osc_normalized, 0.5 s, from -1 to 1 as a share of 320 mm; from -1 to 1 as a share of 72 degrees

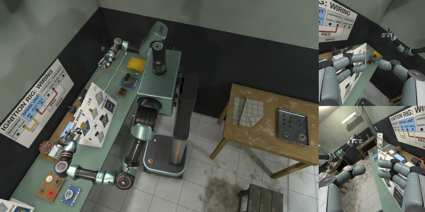R 508 -196 424, 22 97 -13, 84 -25 -49, 23, tips 0 -21 130, 12 19 131, -12 19 131. L 505 284 422, 23 -96 -13, -83 -27 49, 23, tips 0 21 129, 12 -20 130, -12 -20 130. Base. Camera -82 636 1433, 11 -51 -85, -98 -19 -1

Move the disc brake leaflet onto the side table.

[0.000, 0.001, -0.060, 0.000, 0.000, 0.000, 0.63, 0.000, 0.000, 0.000, 0.000, 0.000, 0.000, 0.000, 0.000, 0.000, 0.001, 0.001, -0.059, 0.000, 0.000, 0.000, 0.63, 0.000, 0.000, 0.000, 0.000, 0.000, 0.000, 0.000, 0.000, 0.000, 0.000, 0.000, 0.000]
